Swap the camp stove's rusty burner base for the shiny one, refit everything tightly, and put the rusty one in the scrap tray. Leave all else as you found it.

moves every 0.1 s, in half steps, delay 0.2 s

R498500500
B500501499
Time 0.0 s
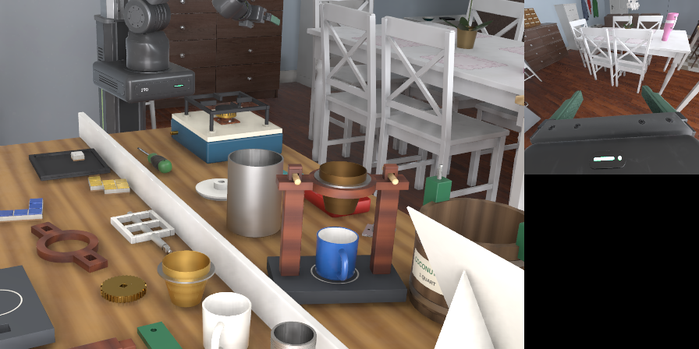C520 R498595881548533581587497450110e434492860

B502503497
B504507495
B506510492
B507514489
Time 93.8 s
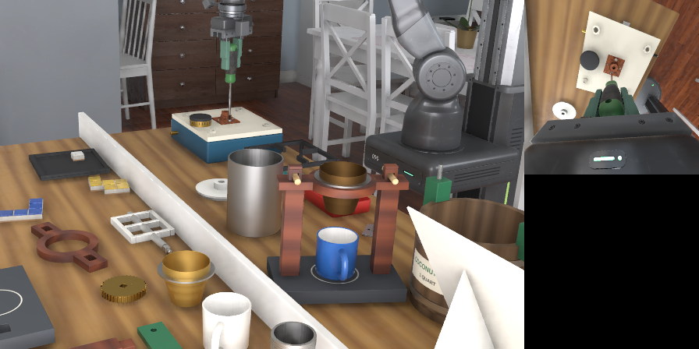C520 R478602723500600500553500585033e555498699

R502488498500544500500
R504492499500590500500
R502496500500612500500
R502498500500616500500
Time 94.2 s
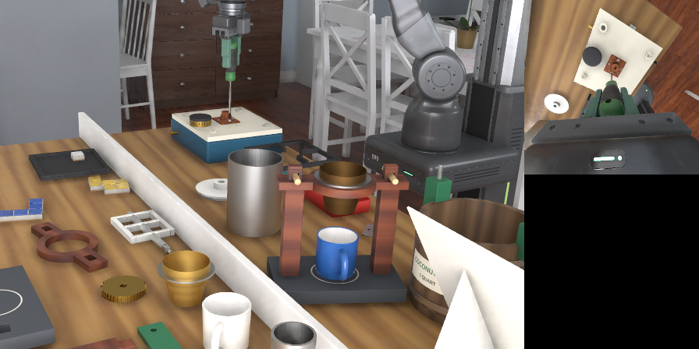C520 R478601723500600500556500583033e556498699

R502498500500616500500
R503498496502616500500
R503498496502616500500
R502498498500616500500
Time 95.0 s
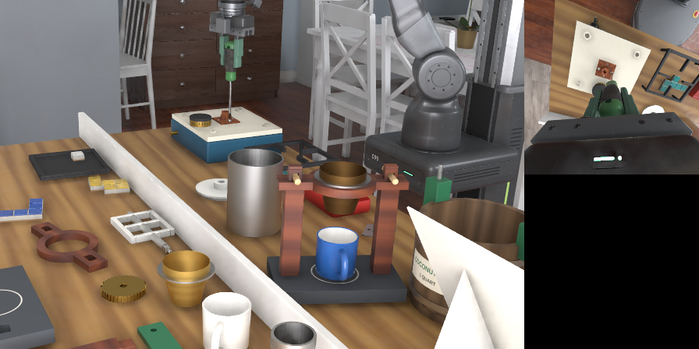C520 R478601723500600500573500431033e556497699

R502498498500618500500
R502498498500616500500
R502498498500616500500
R502498500500616500500
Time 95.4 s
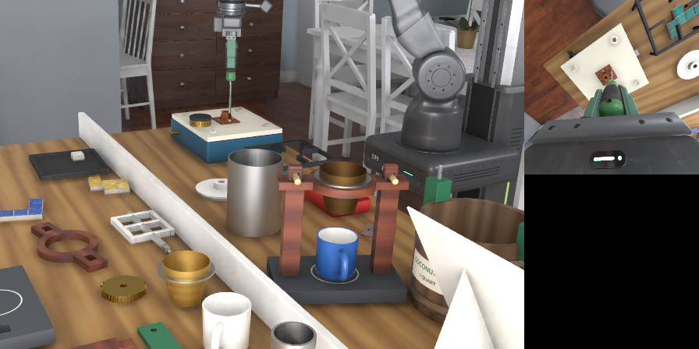C520 R478601724500600500504500400033e556498699

R504498501500616500500
R504498499500616500500
R503496496502616500500
R503496496502616500500
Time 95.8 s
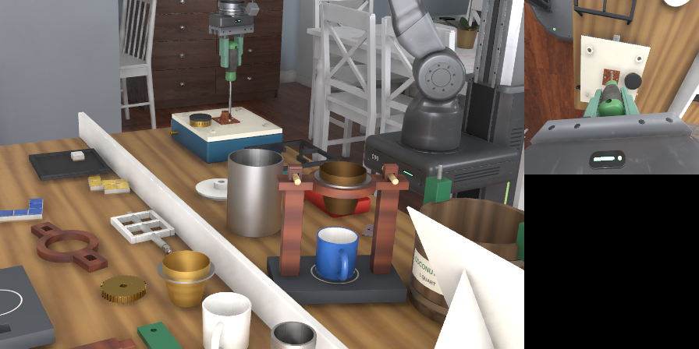C520 R478601724501600499420500441033e556498699

R504498499500618502500
R504500499500610502500
R502506500500568500500
R502512498500524500500
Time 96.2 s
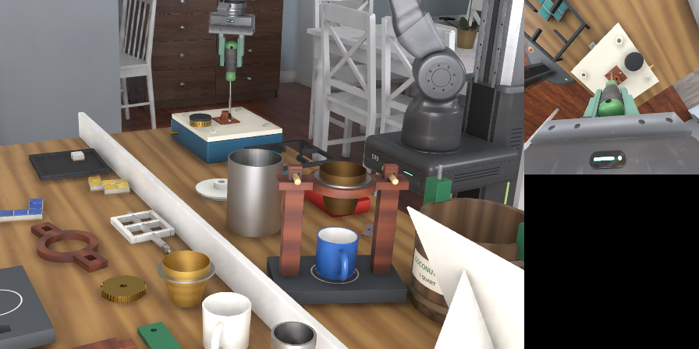C520 R479601723500600500403500523033e556497699

R504510499
R504504499
hold
hold
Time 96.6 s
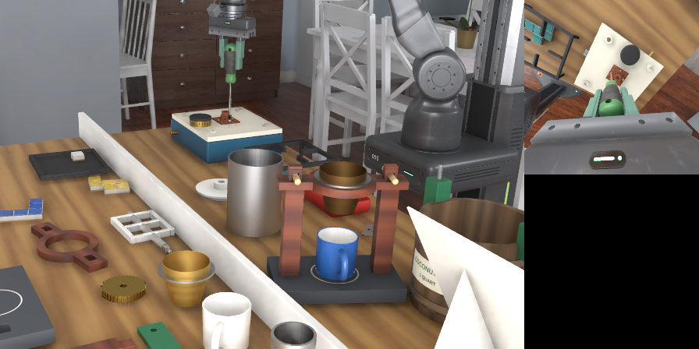C520 R479602723499600500409499542033e556498699

R500504498500452498500
R504504501500402500500
R502504498500384500500
R502504498500382500500
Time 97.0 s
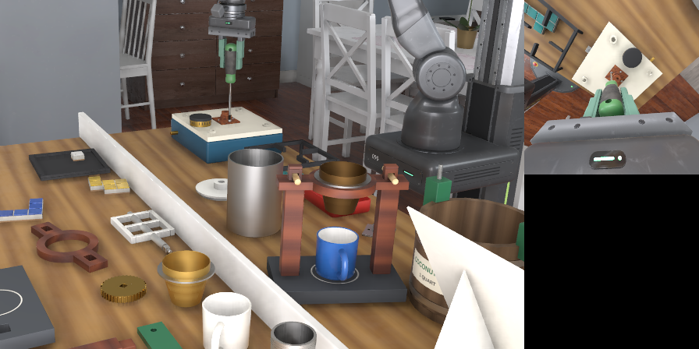C520 R478602723500600500402500520033e555498699

R505504497502380500500
R502504498500380500500
R502504500500382500500
R500504498500382498500
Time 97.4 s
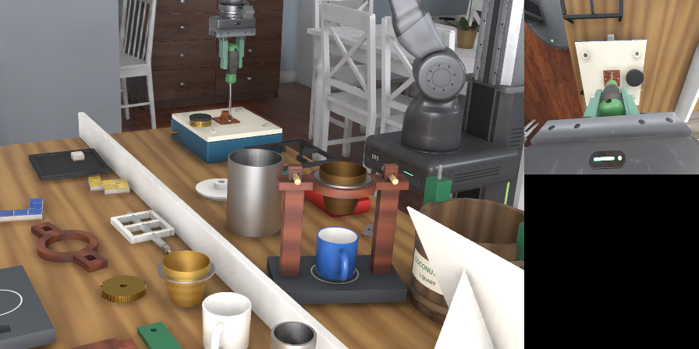C520 R479602723499600500422499438033e556498699

R502504500500382500500
R502504498500382500500
R502504498500382500500
R502504498500380500500
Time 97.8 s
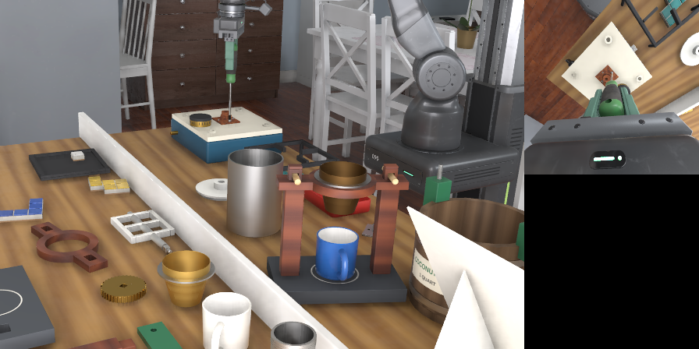C520 R478602724500600499497499400033e555498699

R502504498500380500500
R502504498500382500500
R502504498500382500500
R502504498500380500500
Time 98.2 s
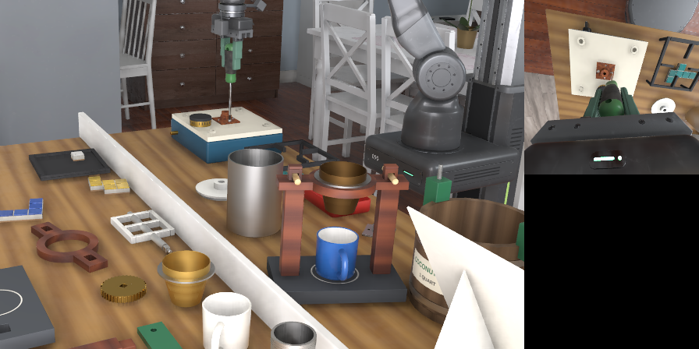C520 R478602724500600500575500434033e555498699

R502504498500380500500
R503504496500382500500
R503504496500382500500
R503504496500380500500
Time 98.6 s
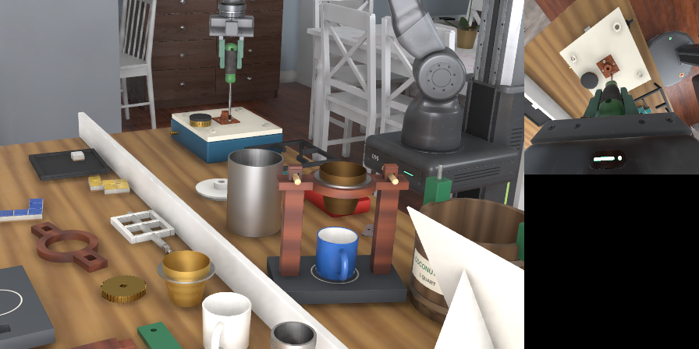C520 R478602723500600500599500515033e555498699

R502504500498380500500
R504504501498390500500
R505496497500430500500
R502488498500482500500
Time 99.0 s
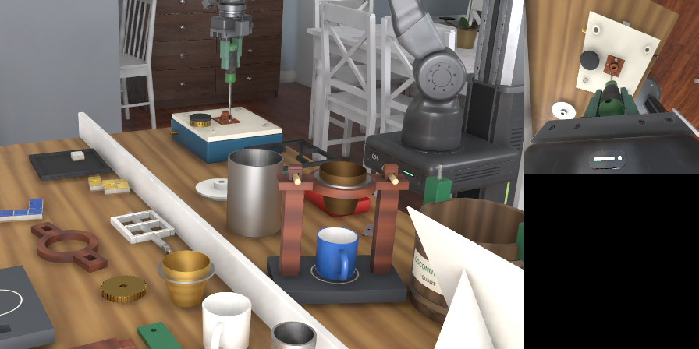C520 R478602723500600500553500585033e555498699

R502488498500542500500
R502494500500590500500
R502496500500612500500
R502498500500616500500
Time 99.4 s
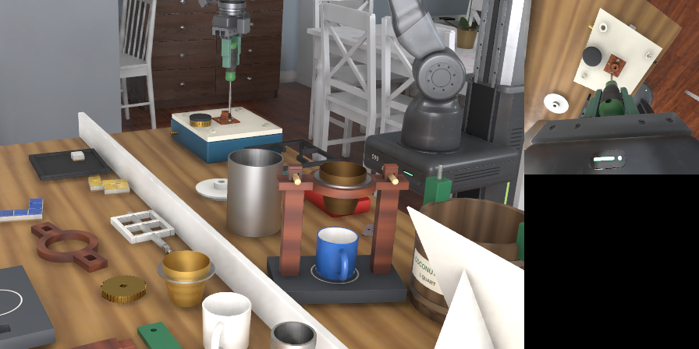C520 R478601723500600500556500583033e556497699

R502498500500616500500
R502498500500616500500
R503498496502616500500
R503498496502616500500
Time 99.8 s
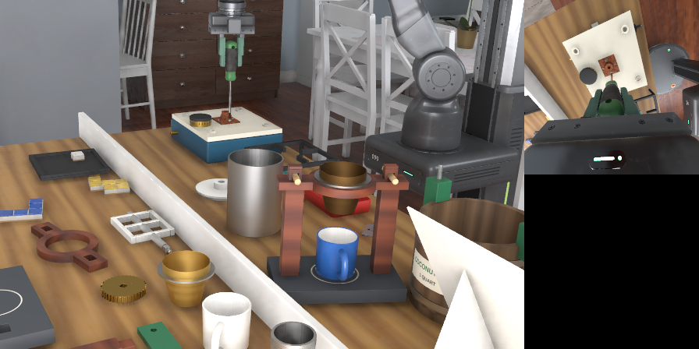C520 R478601724500600499599500511033e556498699

R502496500500616500500
R504498501500618500500
R504498499500618500500
R502498498500616500500
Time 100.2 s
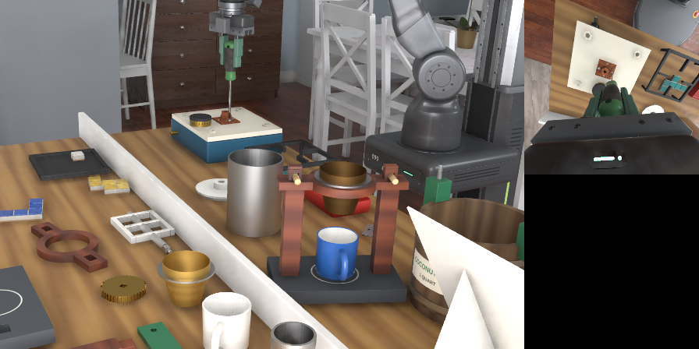C520 R478601723500600500580500440033e556498699

R502498500500616500500
R502498500500616500500
R504498499500616500500
R504498499500616500500
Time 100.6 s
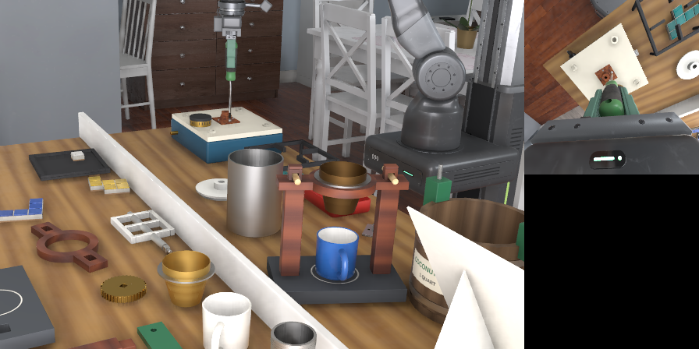C520 R478601724500600500494500400033e556498699

R503498496502616500500
R503496496502618500500
R502498498500618500500
R504498501500616502500
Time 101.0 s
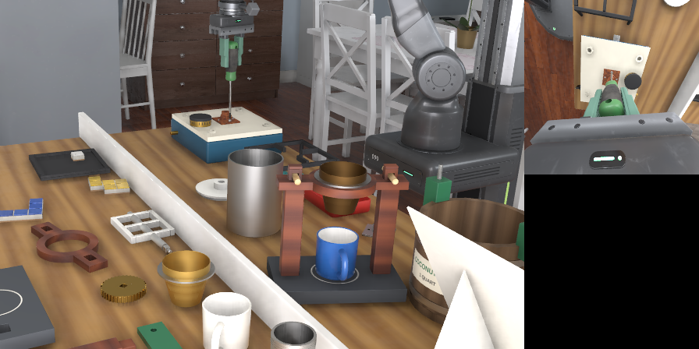C520 R478601723500600500420500440033e556497699

R504498501500616502500
R502498498500608500500
R504506499500568500500
R502514498500524500500
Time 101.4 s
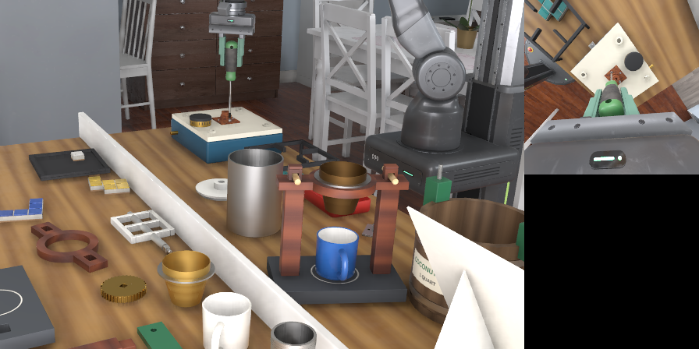C520 R479601724500600500403500523033e556497699

R502510498500504500500
R502504498
hold
hold
R502504498500452500500
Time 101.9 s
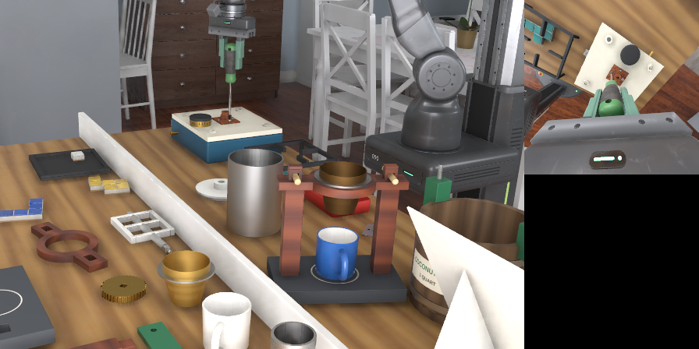C520 R478602723500600500409500542033e555498699

R502504498500402500500
R502504498500384500500
R502504498500382500500
R502504498500380500500
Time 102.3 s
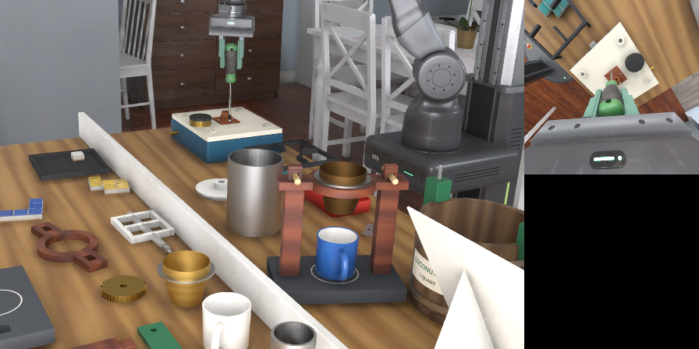C520 R478602723500600500400500509033e555498699

R502504498500380500500
R502504498500382500500
R502504498500382500500
R502504498500382500500
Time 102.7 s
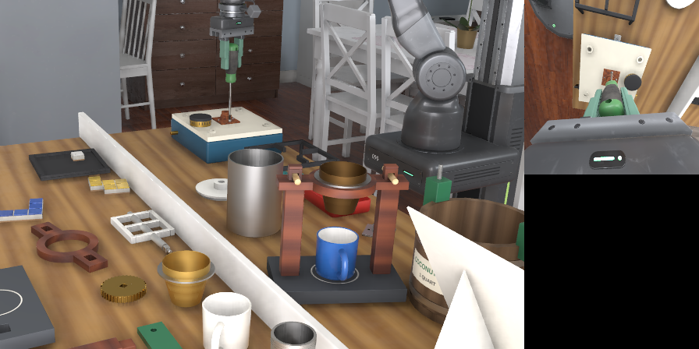C520 R478602723500600500437500422033e555498699

R502504498500382500500
R502504498500380500500
R502504498500380500500
R502504498500382500500
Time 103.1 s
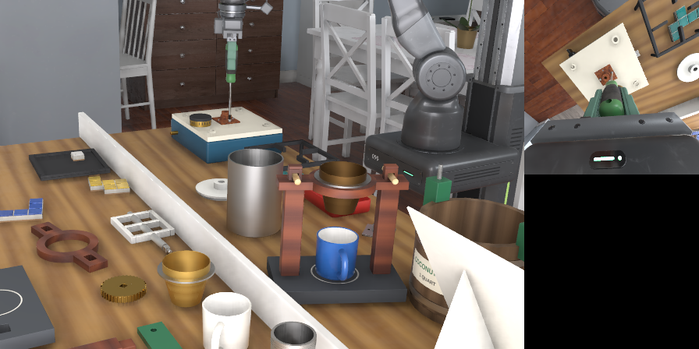C520 R478602723500600500519500402033e555498699

R504504499500382500500
R504504499500382500500
R504504499500380500500
R500504498500380498500
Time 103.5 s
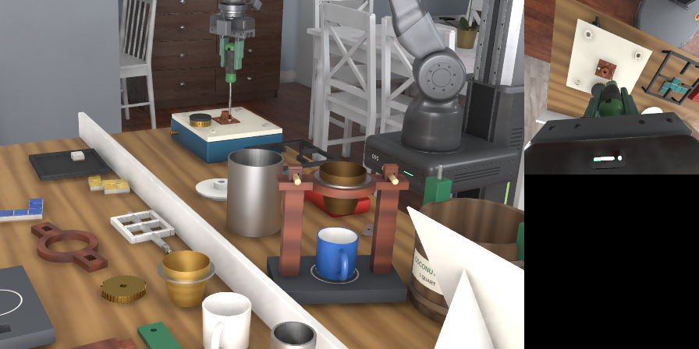C520 R478602723499600500581500442033e556498699

R500504498500382498500
R502504498500382500500
R502504498500382500500
R502504498500380500500
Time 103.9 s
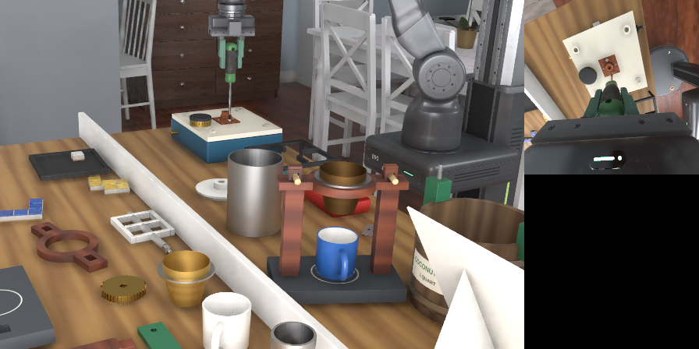C520 R478602723500600500594500535033e555498699

R502504498500388500500
R502496498500430500500
R502488498500482500500
R502488498500542500500
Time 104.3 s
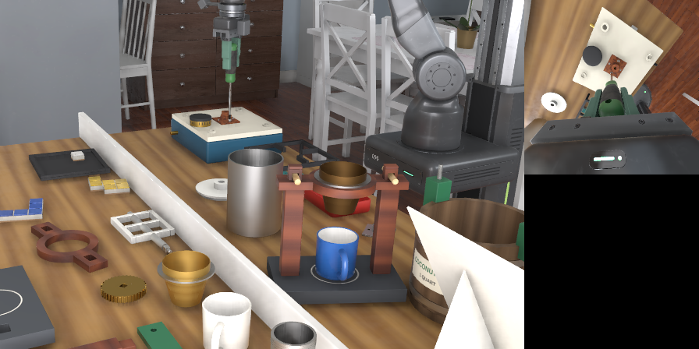C520 R478602723500600500539500592033e555498699

R506492499500590502500
R504498501500612502500
R502498500500616500500
R500498500500616498500
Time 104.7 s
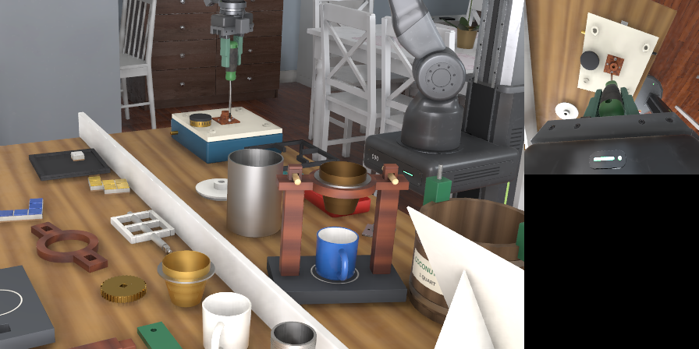C520 R479600723500600500572500569033e556497699

R502498500500616500500
R502498500500616500500
R502498498500616500500
R502498498500616500500
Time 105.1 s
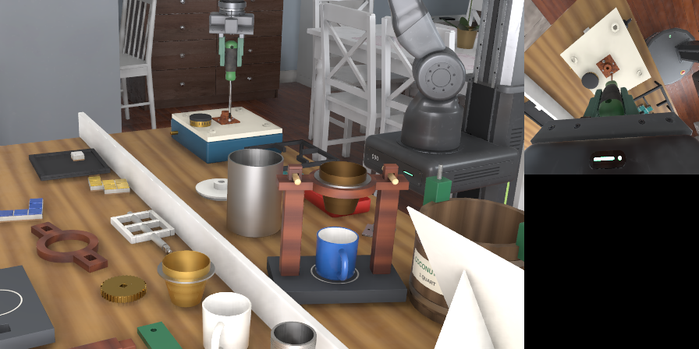C520 R478601723500600500600500500033e556497699

R502498500500616500500
R504496501500618500500
R504498499500618500500
R504498499500616500500
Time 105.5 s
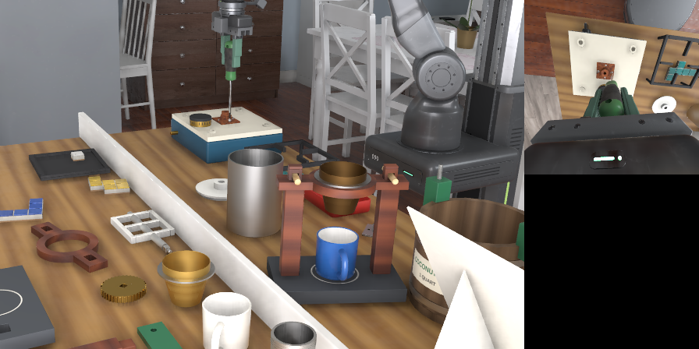C520 R478601724500600500565500424033e556497699

R502498498500616500500
R502498498500616500500
R502498498500616500500
R504498499500616500500
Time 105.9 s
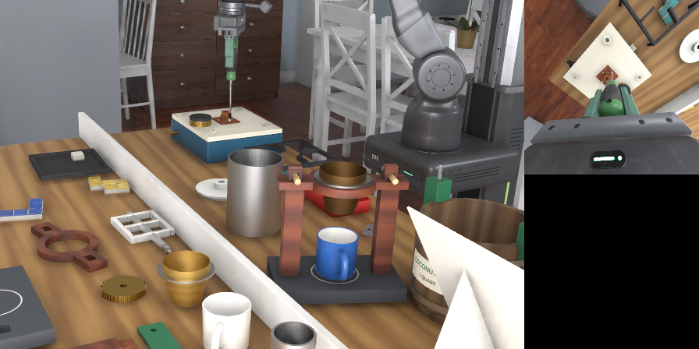C520 R478601724500600500472500404033e556497699

R502498498500616500500
R502498498500618500500
R502498498500618500500
R502498498500616500500
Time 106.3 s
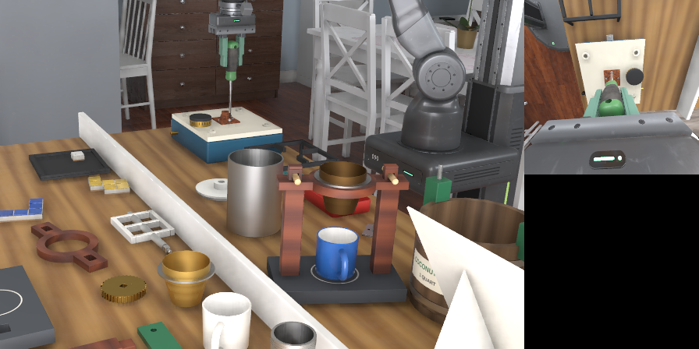C520 R478601724500600500409500459033e556497699

R502498500500608500500
R502506500500568500500
R503512496502524500500
R503510496502504500500
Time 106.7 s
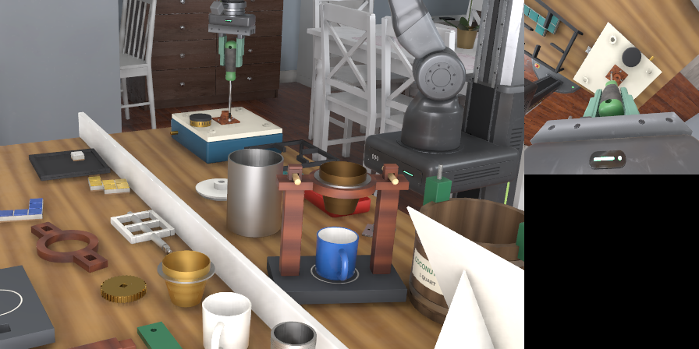C520 R478601724500600499408500538033e556497699

R505504497
hold
hold
R502504500498450500500
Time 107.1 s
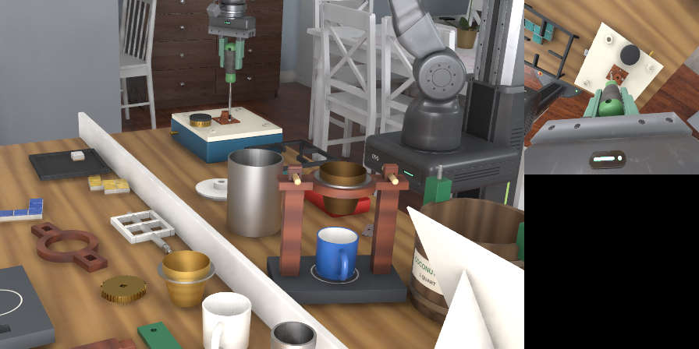C520 R479602723500600500409500542033e555498699

R502504502498402500500
R504504499500384500500
R502504498500382500500
R502504498500382500500
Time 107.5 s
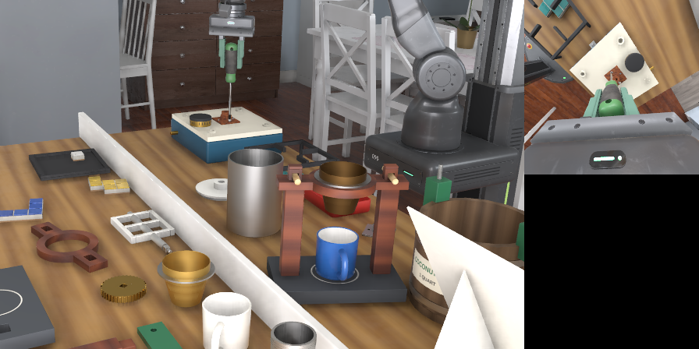C520 R478602724500600499400500498033e555498699

R502504498500382500500
R502504498500380500500
R502504498500380500500
R502504498500382500500
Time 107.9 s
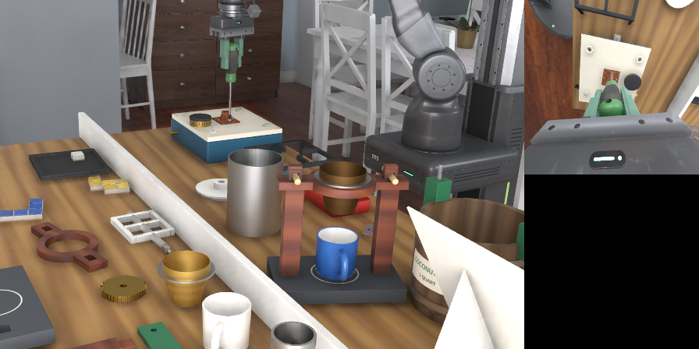C520 R478602724500600500429500430033e556498699

R502504498500382500500
R502504498500382500500
R502504498500382500500
R502504498500380500500
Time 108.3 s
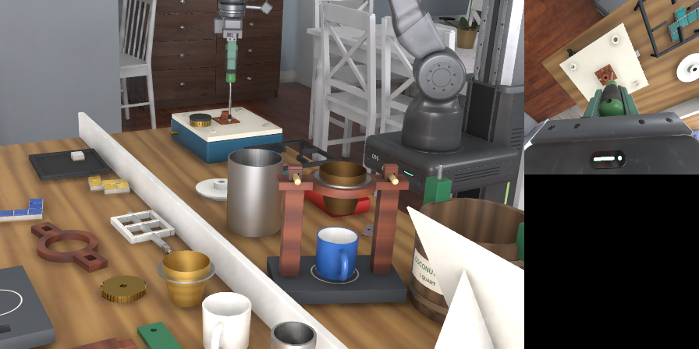C520 R478602724500600500519500402033e555498699

R502504498500380500500
R502504498500382500500
R502504498500382500500
R502504498500380500500
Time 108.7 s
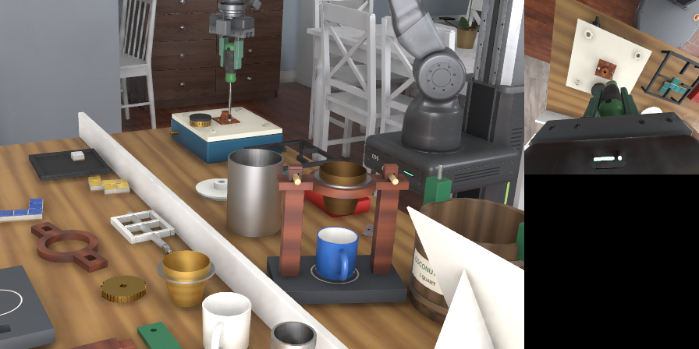C520 R478602723500600500587500451033e555498699

R502504498500380500500
R502504498500382500500
R502506498500382500500
R506506499500382502500
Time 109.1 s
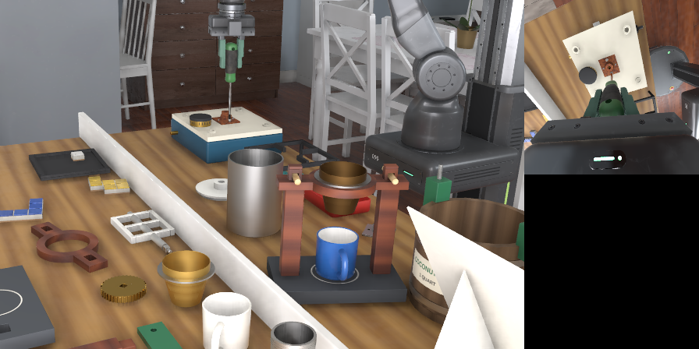C520 R478602723500600500593500536033e555498699

R506504499500388502500
R502496498500428500500
R500488498500482498500
R502488498500544500500
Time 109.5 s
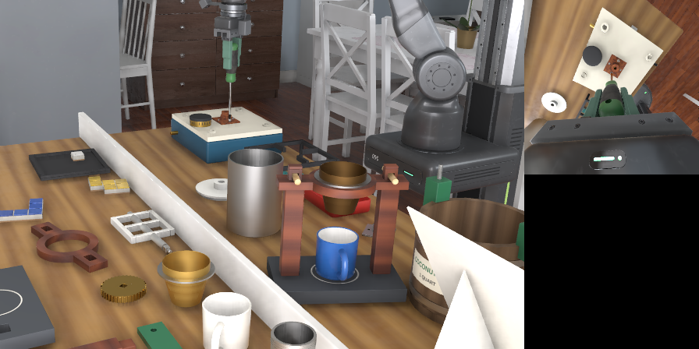C520 R479602723499600500539500592033e556497699

R502492500500590500500
R502496500500612500500
R502498500500616500500
R502498500500616500500
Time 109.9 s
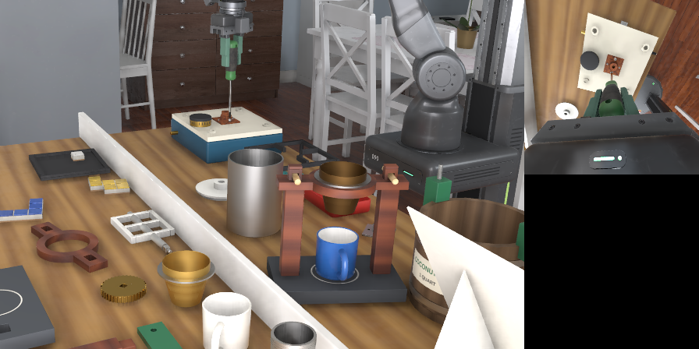C520 R478600723500600500572500569033e556497699

R502498500500616500500
R502498500500616500500
R502498498500616500500
R503498496502616500500
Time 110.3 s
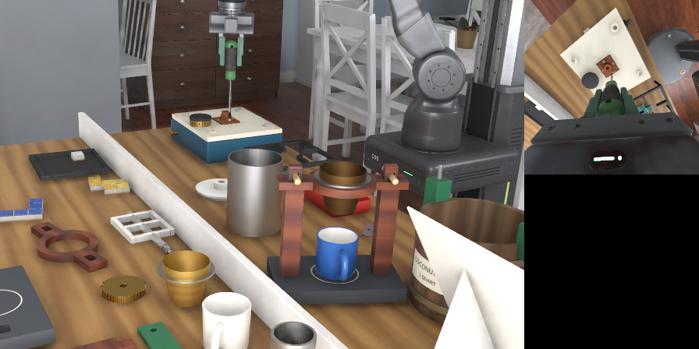C520 R478600724500600500599500489033e556497699

R503498496502616500500
R502498498500616500500
R502498500500618500500
R504498501500618500500
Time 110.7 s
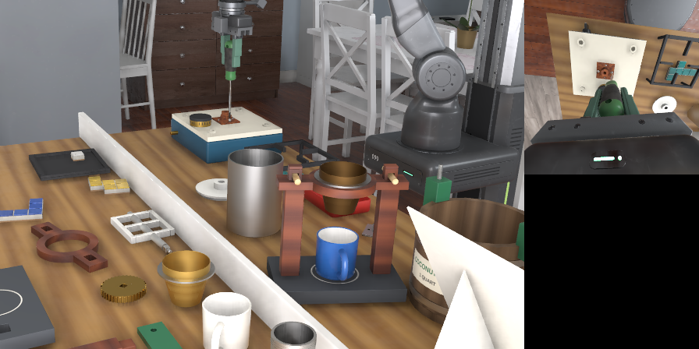C520 R478600723500600500556500417033e556497699

R502498498500616500500
R506498499500616502500
R502498500500616500500
R502496500500616500500
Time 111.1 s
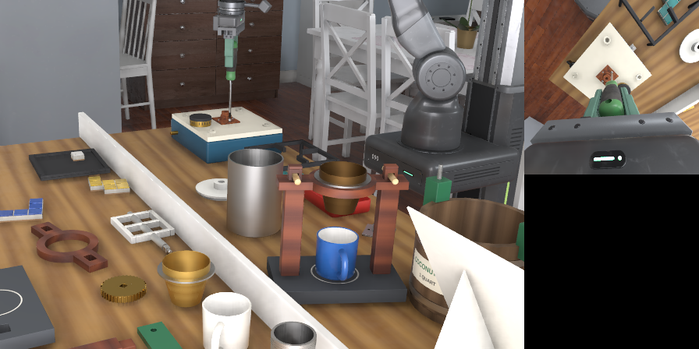C520 R478600723500600500472500404033e556497699

R502498498500616500500
R502498498500616500500
R502498498500616500500
R502498500500618500500
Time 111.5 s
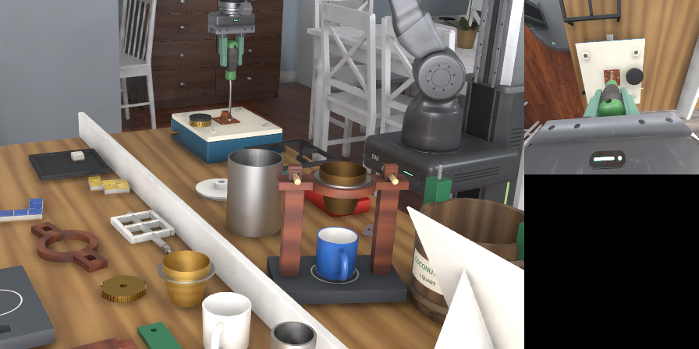C520 R478600724500600500409500459033e556497699

R503498496502610500500
R503506496502568500500
R506512499500524502500
R506510501
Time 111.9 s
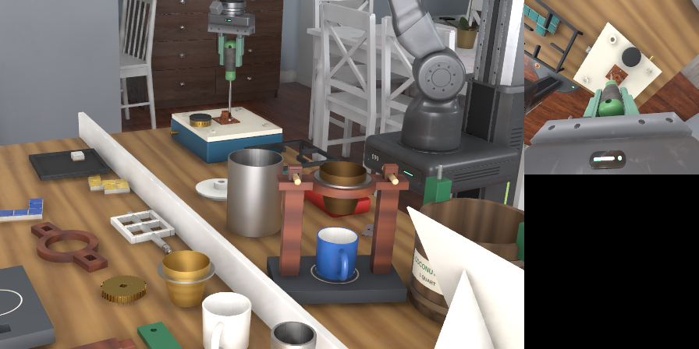C520 R478601723500600500408500538033e556497699

R504504499500500500500
hold
R502504498
R504504499500492500500
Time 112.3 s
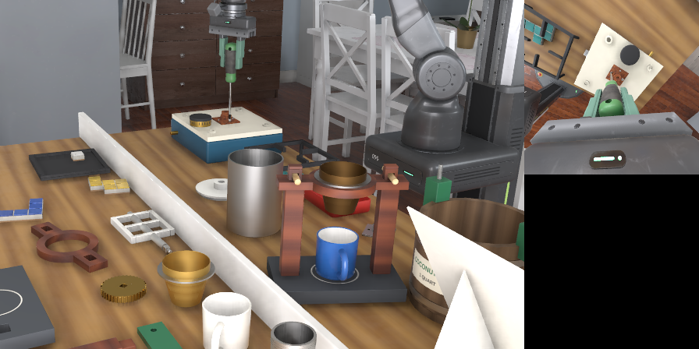C520 R479602723499600500409500542033e556497699

R504504499500454500500
R500504498500412498500
R500504500500392498500
R504504501500388500500
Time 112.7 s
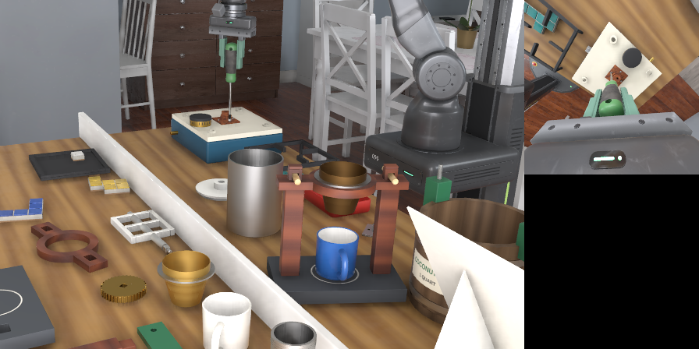C520 R479602723499600500402499521033e556497699

R502504498500388500500
R502504500500388500500
R502504500500388500500
R502504500500388500500
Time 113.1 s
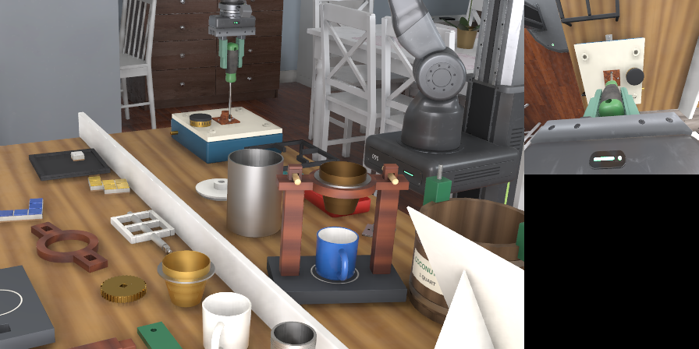C520 R478602723500600500418500443033e555498699

R503504496502388500500
R503504496502388500500
R502504498500386500500
R502504498500386500500
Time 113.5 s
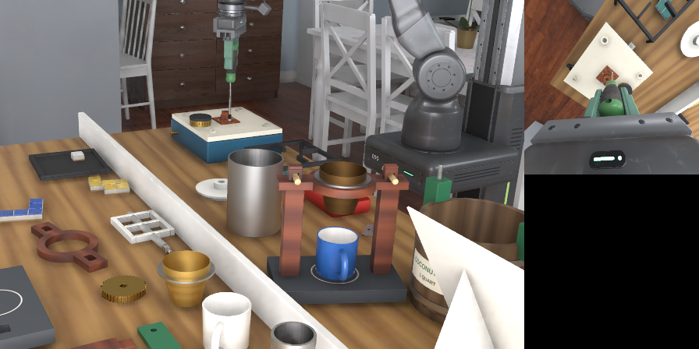C520 R478602723500600500476500403033e555498699

R502504498500388500500
R502504498500388500500
R502504498500388500500
R502504498500388500500
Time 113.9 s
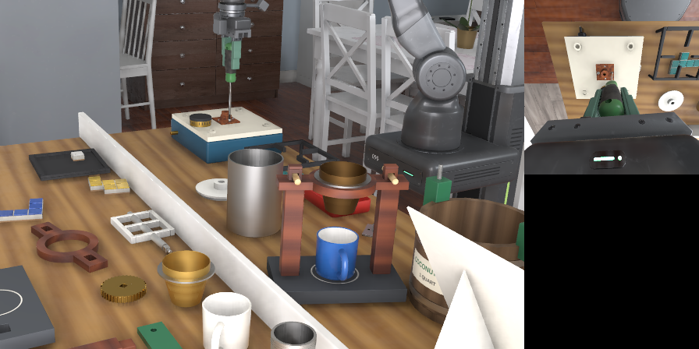C520 R478602723500600500555500417033e555498699

R502504498500388500500
R502504500498388500500
R502504500498388500500
R502504498500388500500
